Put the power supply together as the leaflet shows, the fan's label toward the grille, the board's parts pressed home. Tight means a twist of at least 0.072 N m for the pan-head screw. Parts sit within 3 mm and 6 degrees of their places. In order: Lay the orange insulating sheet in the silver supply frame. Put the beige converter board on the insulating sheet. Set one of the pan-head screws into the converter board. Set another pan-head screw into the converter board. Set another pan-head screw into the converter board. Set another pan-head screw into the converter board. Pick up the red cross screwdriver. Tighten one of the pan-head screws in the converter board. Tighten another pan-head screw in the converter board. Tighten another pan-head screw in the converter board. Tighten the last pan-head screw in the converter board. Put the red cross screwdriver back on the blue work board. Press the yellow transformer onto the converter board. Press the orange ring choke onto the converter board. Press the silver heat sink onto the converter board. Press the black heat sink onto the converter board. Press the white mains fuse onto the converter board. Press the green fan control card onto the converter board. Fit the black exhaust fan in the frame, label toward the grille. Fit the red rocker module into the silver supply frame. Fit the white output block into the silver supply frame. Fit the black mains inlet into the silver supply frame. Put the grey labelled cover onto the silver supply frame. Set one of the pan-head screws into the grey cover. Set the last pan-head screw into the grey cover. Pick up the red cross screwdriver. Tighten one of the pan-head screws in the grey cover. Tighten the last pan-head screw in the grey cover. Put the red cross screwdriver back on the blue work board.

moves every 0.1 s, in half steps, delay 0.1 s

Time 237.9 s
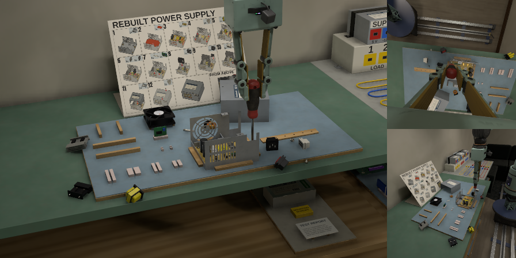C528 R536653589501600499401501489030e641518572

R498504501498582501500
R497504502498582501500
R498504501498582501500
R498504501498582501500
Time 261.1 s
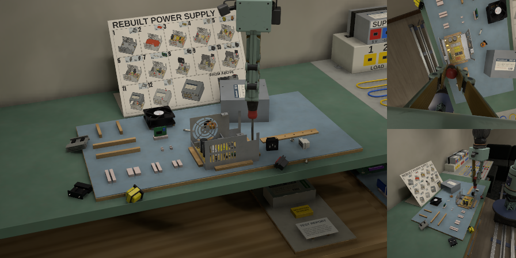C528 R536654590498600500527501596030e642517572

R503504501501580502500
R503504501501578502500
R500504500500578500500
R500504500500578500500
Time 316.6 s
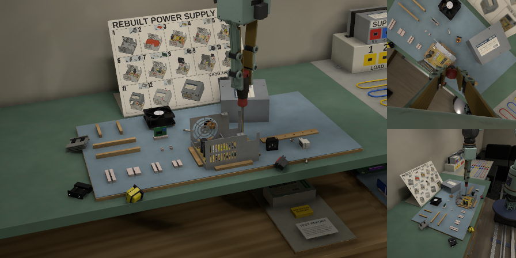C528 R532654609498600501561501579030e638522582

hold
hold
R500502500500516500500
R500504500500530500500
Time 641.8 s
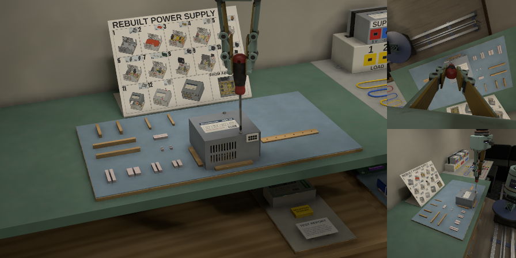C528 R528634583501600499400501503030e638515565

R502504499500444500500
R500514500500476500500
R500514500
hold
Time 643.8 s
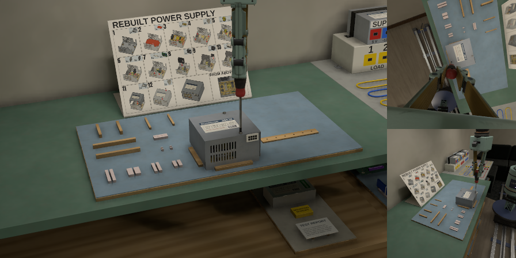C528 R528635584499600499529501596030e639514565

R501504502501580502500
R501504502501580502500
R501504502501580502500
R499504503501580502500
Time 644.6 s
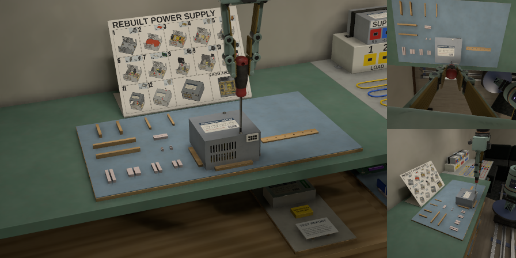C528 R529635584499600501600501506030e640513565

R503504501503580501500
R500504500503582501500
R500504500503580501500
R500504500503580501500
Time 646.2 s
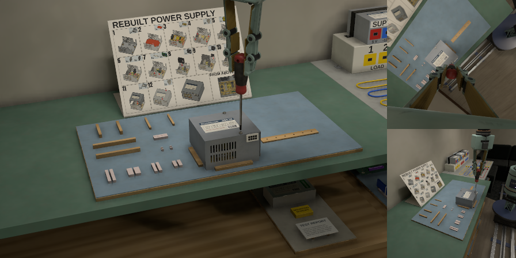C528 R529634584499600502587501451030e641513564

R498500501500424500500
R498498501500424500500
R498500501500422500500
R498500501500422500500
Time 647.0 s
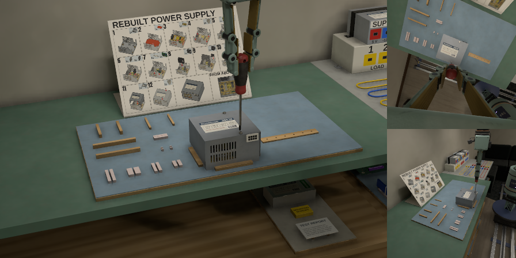C528 R528634584498600500578501563030e641513565

R497500499500422500500
R497500499500422500500
R497500499500420500500
R499500498500420500500
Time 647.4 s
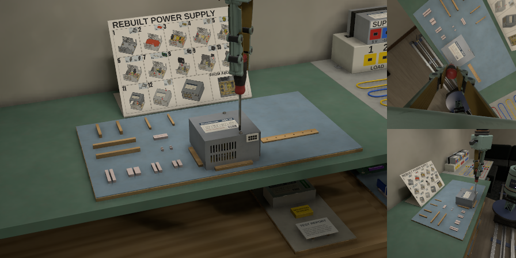C528 R528634584498600499529501596030e640513565

R499500498500420500500
R499500498500426500500
R500508500502454499500
R500516500502484499500
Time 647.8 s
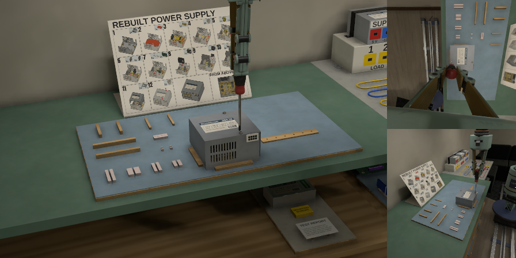C528 R528634584499600499478501598030e639514565

R500512500
hold
hold
R501504502500528500500
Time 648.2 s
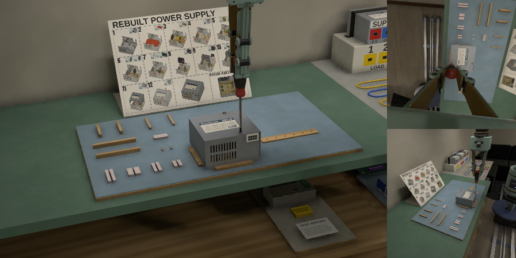C528 R528635584500600499477501597030e639514566

R501504502500558500500
R501504502500568500500
R501504502500568500500
R501504502500568500500
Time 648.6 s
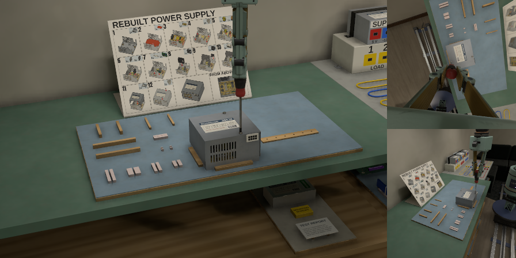C528 R528635584499600499524501597030e639514566

R501504502500570500500
R501504502500570500500
R501504502500568500500
R503504501501568502500
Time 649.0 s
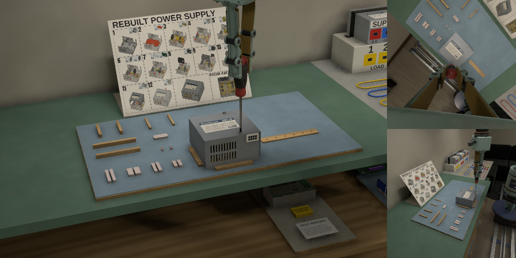C528 R528635584499600499569501573030e640514566

R502504499501568502500
R500504500501568502500
R500504500500570500500
R500504500501570502500
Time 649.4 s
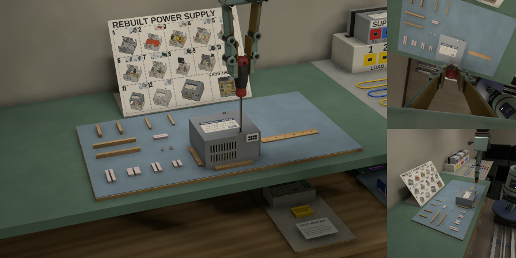C528 R529636584499600500596501529030e640513565

R502504499501570502500
R502504499501568502500
R500504500501568502500
R500504500501568502500
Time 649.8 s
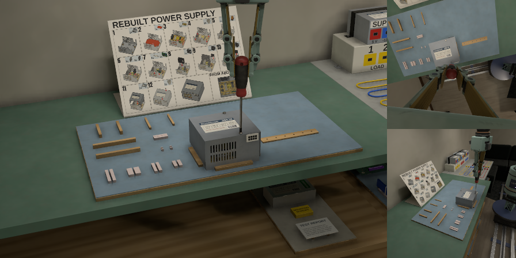C528 R529636584499600501598501478030e640513565

R500504500503570501500
R500504500503570501500
R500504500503568501500
R500504500501568502500
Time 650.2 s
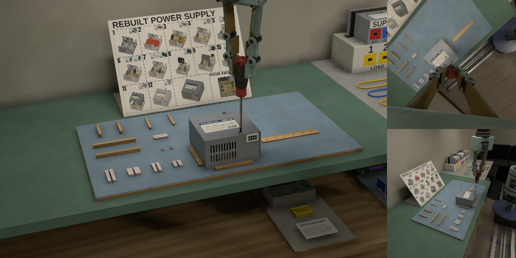C528 R529636584500600501575501433030e640513564

R502504499503570501500
R499504498503570501500
R499502498503566501500
R500496500503542501500
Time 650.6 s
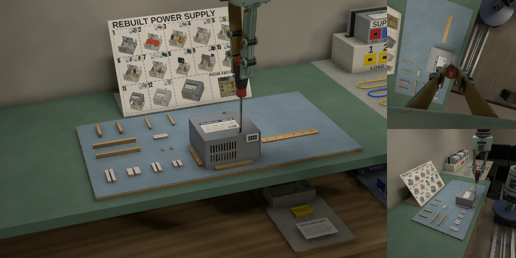C528 R529636583501600501534501406030e639514564

R501490502
R500500500500500500500
hold
R500502500
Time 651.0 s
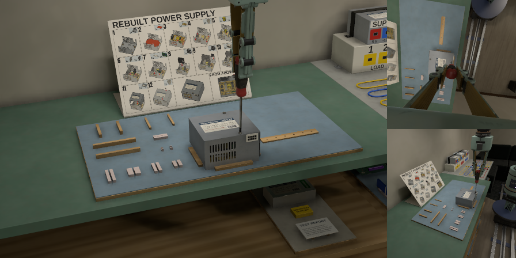C528 R529636583500600501529500404030e640513564

hold
hold
hold
R500502500501520497500
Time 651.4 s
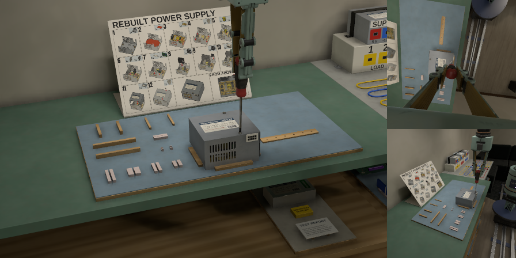C528 R529635583500600501529501404030e640513564

R500504500501536497500
R500506500502528499500
hold
hold
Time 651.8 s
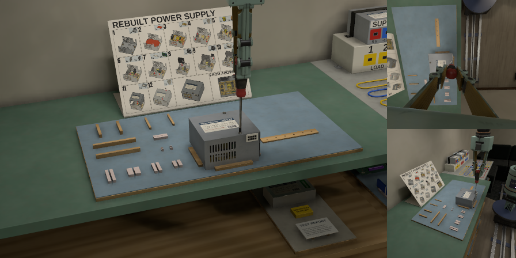C528 R529635583500600501512501401030e639513564

hold
R500506500502508499500
R500506500503514498500
R500506500503512498500
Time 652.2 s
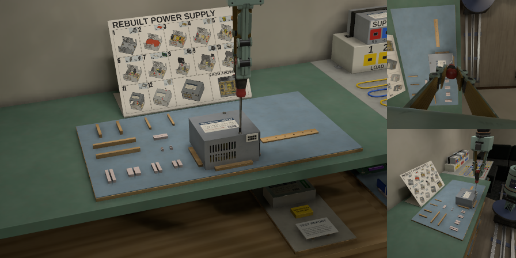C528 R529635583501600501508501400030e639514564

R501506502502506499500
hold
hold
R501504502503500498500
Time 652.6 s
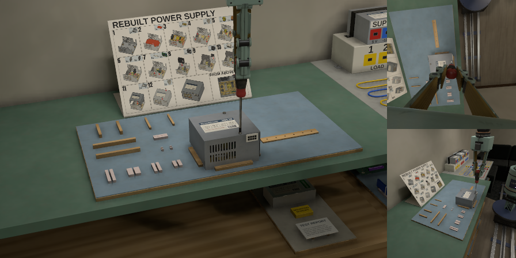C528 R529635583501600501506501400030e639514564

R501504502503496498500
R501504502502492499500
R501500502502492499500
R501492502
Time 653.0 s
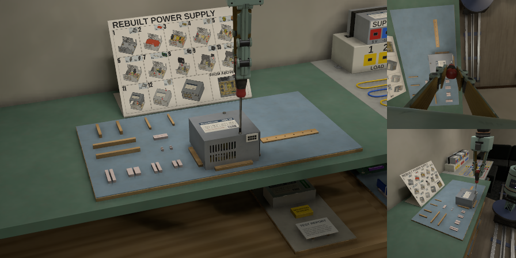C528 R529636583501600501510501401030e639514564

R501482502503496498500
R503468505501482502500
R505462509498466505500
R513466518496454509500
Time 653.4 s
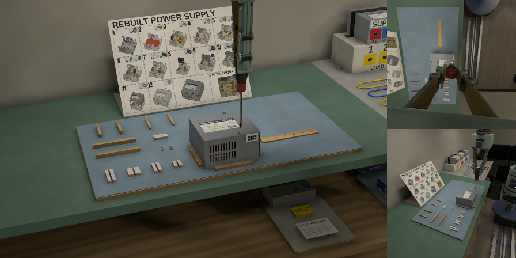C528 R530630584499600502524502403030e642511564

R516478523494444513500
R519490529493442511500
R521496529492442509500
R521506532492440509500
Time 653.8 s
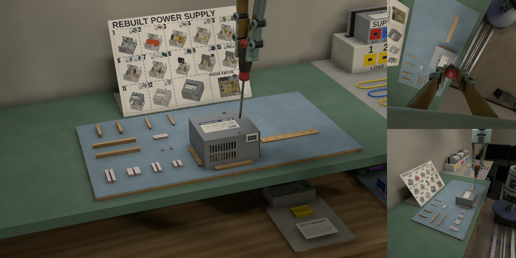C528 R534627590491599494563501422030e650506569

R523508533491440508500
R522512536488440507500
R524516535489442504500
R524520535489440504500
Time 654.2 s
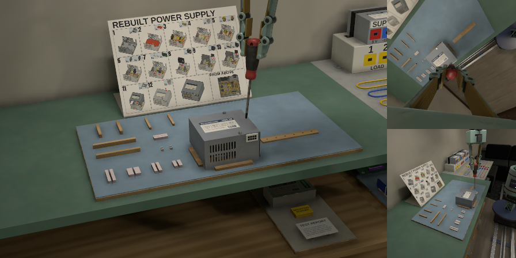C528 R539630597491598482591501458030e652506578

R523520533488440502500
R525522536487440501500
R525526536486440499500
R525526536487440498500
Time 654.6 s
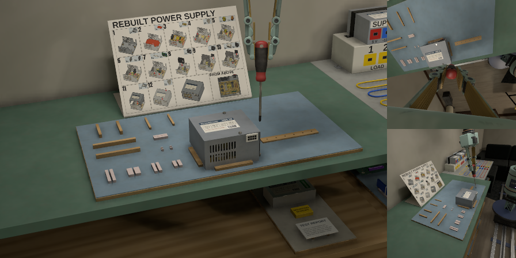C528 R544634605500595470600501503030e647513588

R525530536489440497500
R525530536488440495500
R525532536487440494500
R525534536488440491500
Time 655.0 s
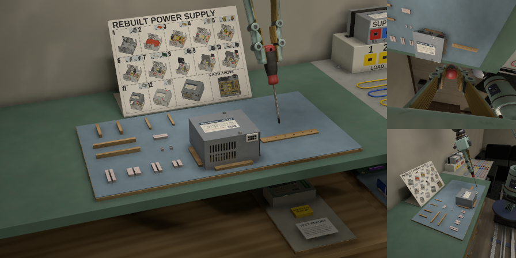C528 R550641613517592465588501547030e637524596

R526534534490440490500
R524534535491440489500
R524536535494440490500
R524538535496440489500
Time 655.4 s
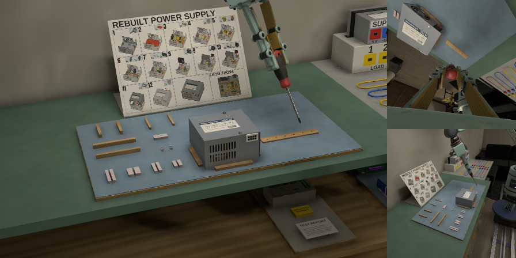C528 R555648621538588470559502581030e626538600

R526536534497438486500
R523538533498438485500
R520538530499438487500
R520538530501438486500
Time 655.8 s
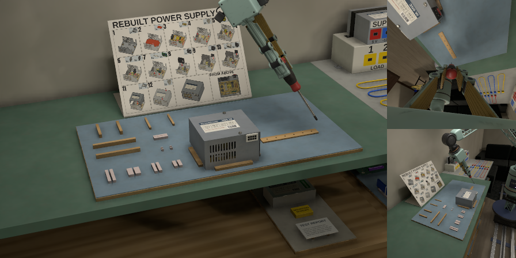C528 R561656628555583488517502598030e618547597

R518538527504440486500
R513540523505444488500
R509538516504452491500
R498538505505470497500
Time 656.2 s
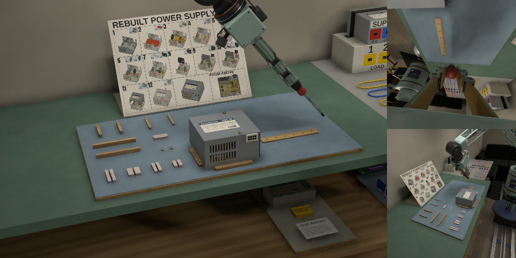C528 R564665634563577513477502597030e613550590

R487540498505486504500
R475540493499496514500
R467546491494500526500
R471550493492500534500
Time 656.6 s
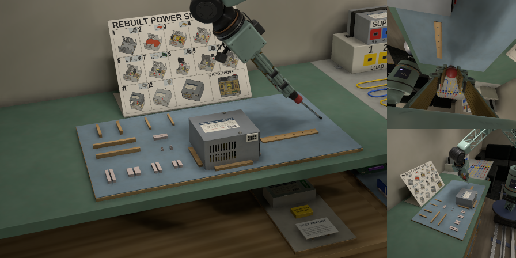C528 R559673632557580517471500596031e612551588

R473548492489500538500
R475548493488500539500
R478550494489502538500
R482552496489502538500
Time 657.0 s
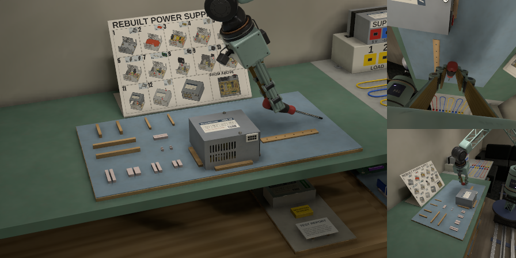C528 R554684631537592511471500596031e618543590

R486550496489500536500
R490538499490502531500
R495530498492502523500
R496520498496502514500
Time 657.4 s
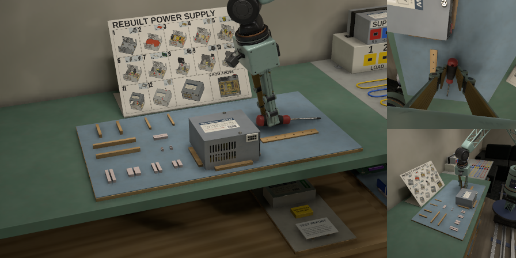C528 R552693630518598506471500596031e624537593

R497512499498502508500
R497508499
hold
R497508499498500505500
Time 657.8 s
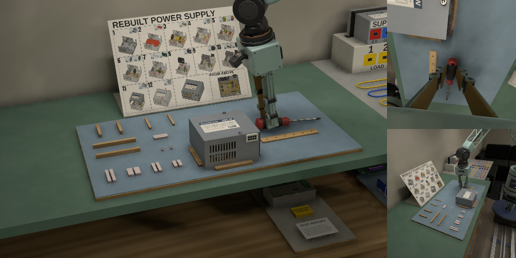C528 R552694631517598505472500596031e624537593

hold
hold
R500500500500500500500
hold
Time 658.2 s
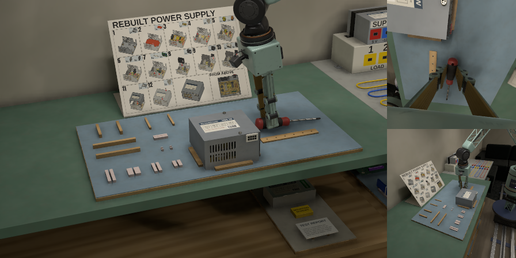C528 R552694630516599505471500596031e624537593

R500500500
hold
hold
hold
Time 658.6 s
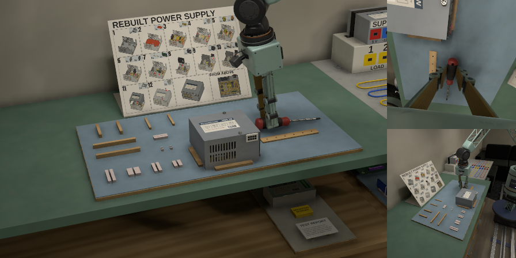C528 R552694631515599505472499596031e625536593

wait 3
R500500500500500500510
R500500500500500500505
hold
hold
R500500500500500500508
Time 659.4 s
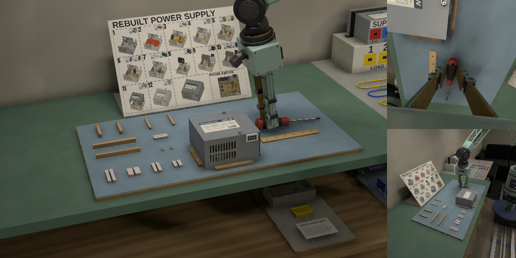C528 R552694631515599505472499596036e625536593

hold
hold
hold
hold
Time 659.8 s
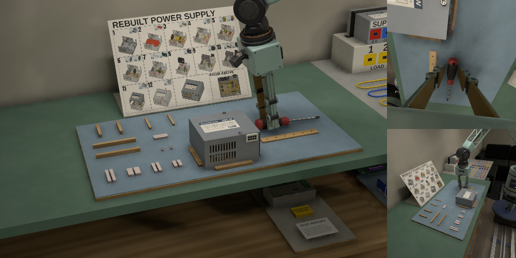C528 R552694631515599505472499596044e625536593

hold
R499498498499500503500
R499492498
R500476500499500503500
R498458501498500501540
R500438500500500500540
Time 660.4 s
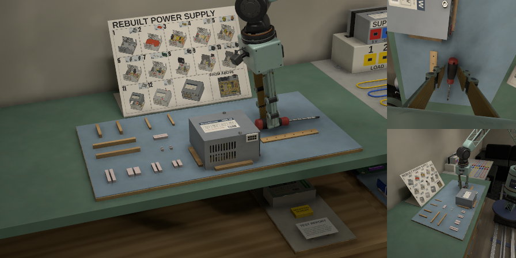C528 R552690630514599505472499596044e627533593

R499426498500500500540
R499420498499500498540
R500418500499500498500
R500422500
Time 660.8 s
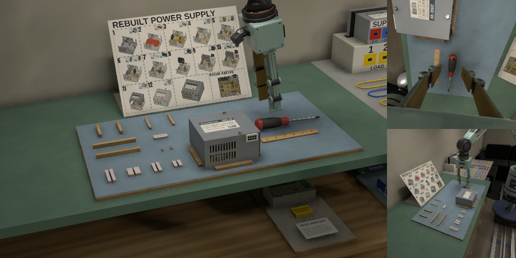C528 R552674630513599505472499596084e634525590

R500428500
R498450501
R498470501
R500488500
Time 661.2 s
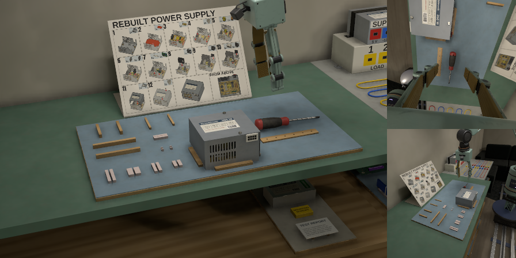C528 R552660630513599505471499596089e638521589

hold
hold
hold
hold
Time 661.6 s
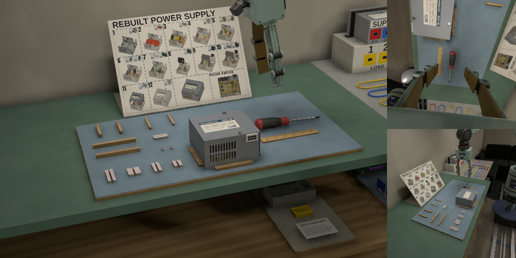C528 R552659630514599504472500596089e637521589

hold
hold
hold
hold
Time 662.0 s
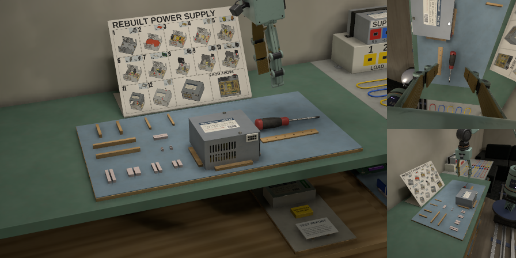C528 R552659630514599504472500596089e637521589

hold
hold
hold
hold
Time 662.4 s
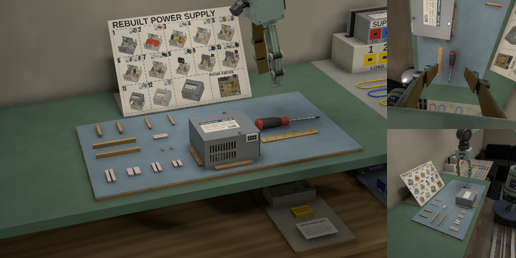C528 R552659630514599504472500596089e637521589

done
